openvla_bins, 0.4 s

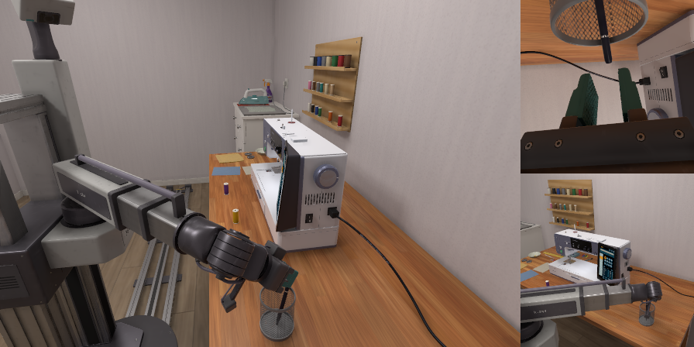R 53 220 596, 57 45 69, -64 -29 71, 27. Base. Camera 585, 0 -93 -38

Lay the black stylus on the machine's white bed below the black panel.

132 147 142 95 111 165 73 128 128 128
